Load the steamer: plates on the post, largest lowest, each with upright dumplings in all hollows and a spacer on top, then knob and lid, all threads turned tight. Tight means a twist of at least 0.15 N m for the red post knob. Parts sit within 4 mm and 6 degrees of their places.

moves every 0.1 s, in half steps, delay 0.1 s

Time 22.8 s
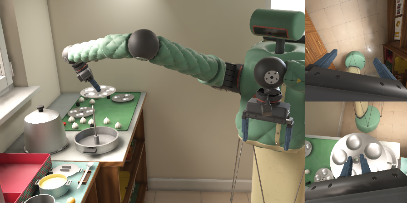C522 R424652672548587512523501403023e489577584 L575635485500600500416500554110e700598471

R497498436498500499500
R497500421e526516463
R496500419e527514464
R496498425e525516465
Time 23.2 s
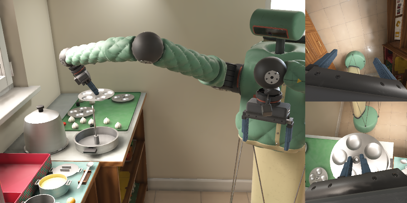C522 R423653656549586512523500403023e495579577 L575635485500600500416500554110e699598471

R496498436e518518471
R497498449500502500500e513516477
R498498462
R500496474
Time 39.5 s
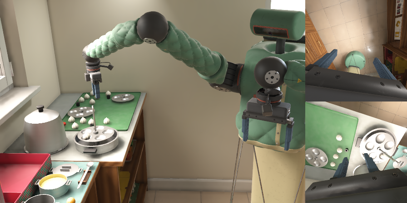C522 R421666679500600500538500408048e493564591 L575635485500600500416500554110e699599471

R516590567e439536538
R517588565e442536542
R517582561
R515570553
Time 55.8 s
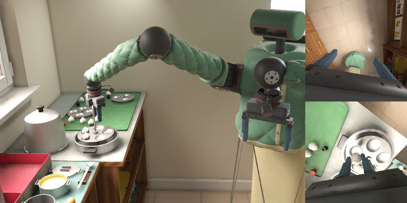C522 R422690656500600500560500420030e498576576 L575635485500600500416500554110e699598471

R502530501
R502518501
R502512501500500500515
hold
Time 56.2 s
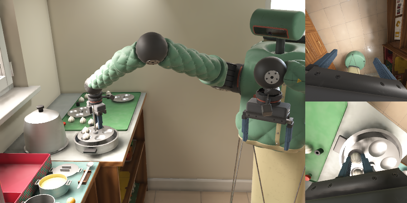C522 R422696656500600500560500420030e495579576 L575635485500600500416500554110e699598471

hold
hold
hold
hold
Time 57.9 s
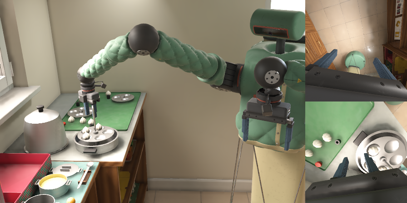C522 R408687673500600500577500436048e483574595 L575635485500600500416500554110e699598471

R430522588499464502500
R432522589499464502500
R434520585499466502500
R434520584501466503500e442538585
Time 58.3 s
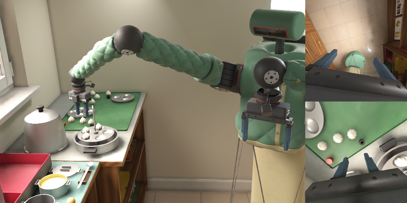C522 R393693691501600499591499459048e468579614 L575635485500600500416500554110e700599471

R438520581501468503500e449536583
R447516569499472502500e457538571
R456512556499478502500e466534558
R469506539502484501500e476528538
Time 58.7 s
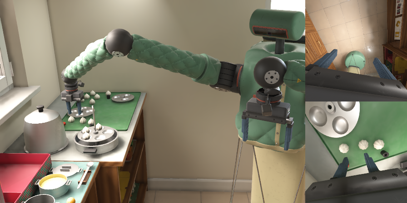C522 R380697707501600499598499479048e459585631 L575635485500600500416500554110e700599471

R481502527502490501500
R490498513499494502500
hold
R501496503
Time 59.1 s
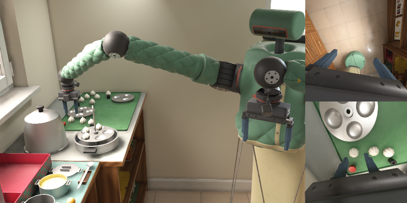C522 R376699712500600499599500486048e458586636 L575635485500600500416500554110e700599471

hold
hold
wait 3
R503494499
hold
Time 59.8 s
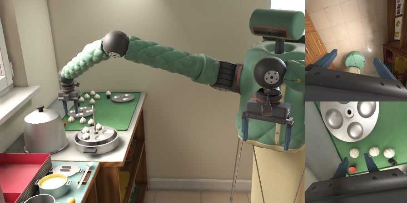C522 R376699712500600499599500486048e458586636 L575635485500600500416500554110e700599471

R503496499
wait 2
R502502501
R499510502502500501500
R495524502
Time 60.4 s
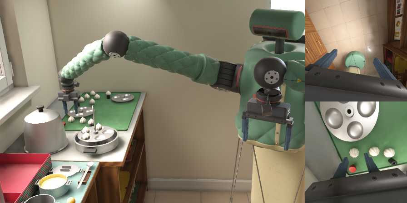C522 R376699712500600499599500486048e457587635 L575635485500600500416500554110e700599471

R493536501
R497536501
R500530500500500500497
R504520501
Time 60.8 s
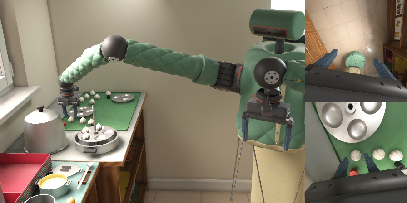C522 R374707712500600500599500486048e455592636 L575635485500600500416500554110e700599471

R504510501502500501497
hold
R503498499
Re497506503
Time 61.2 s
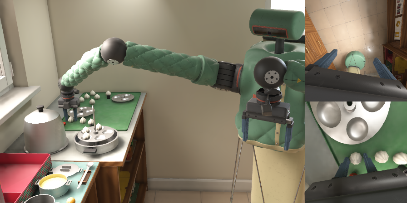C522 R374710712500600501599500486042e455594636 L575635485500600500416500554110e700599471

R502498501500500500497
hold
R502496501500500500497
hold
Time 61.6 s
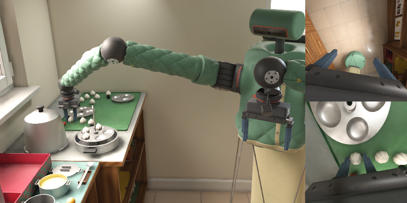C522 R374710712500600501599500486036e455593637 L575635485500600500416500554110e700599471

R502494501500500500497
hold
hold
R504496500499500502497
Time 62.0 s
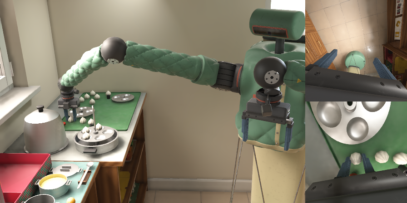C522 R374710712500600501599500486034e455593637 L575635485500600500416500554110e700599471

hold
hold
hold
hold
R502484501500500500497
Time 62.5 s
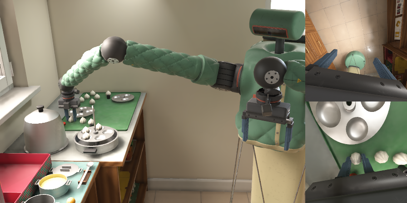C522 R375710712500600501599501486032e455592637 L575635485500600500416500554110e700599471

R502468501500500500496
R503442499500500500509
R505422498500500500497
R512402487500500500496e523462475
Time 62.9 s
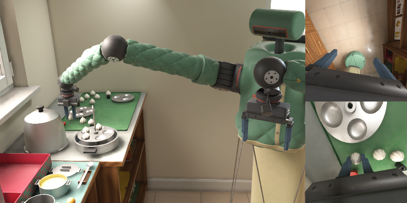C522 R374702712500600501599500486029e457588634 L575635485500600500416500554110e700599471

R519392475500500500509e531452465
R528394462500500500497e536452452
R535400449500500500496e543452442
R538408442501500498509e546456439
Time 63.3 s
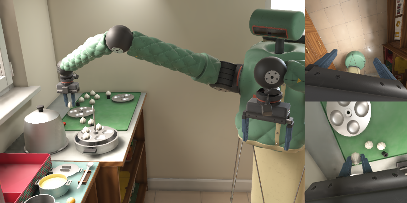C522 R379681706499600501599501486028e466575626 L575635485500600500416500554110e700599471

R540408438
R544416434498500499497
R551422428498500499500
R555440421e561472423
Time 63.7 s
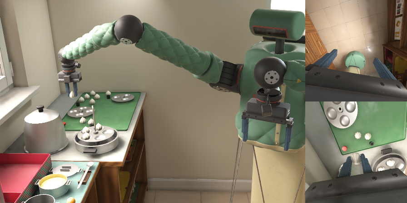C522 R387663692500600500599501486028e478564612 L575635485500600500416500554110e700599471

R559454412500500500509e567476419
R562472409e568484417
R564484405501500498497e568492415
R564492405501500498509
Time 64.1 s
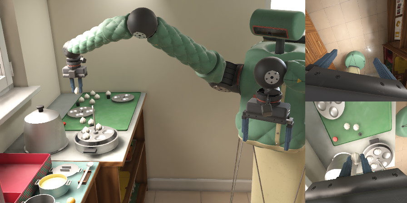C522 R399655673499600501599501486027e494558596 L575635485500600500416500554110e699598471

R561494406
R564496405
R565496403e577504425
R563496407
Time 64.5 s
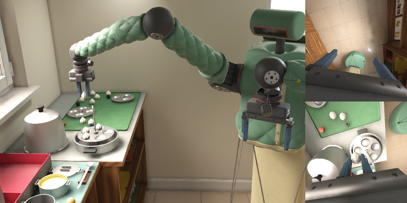C522 R412655653500600501599500486027e510558581 L575635485500600500416500554110e699598471

R558494413
R553498422
R542498439498500499500e553510459
R528498457
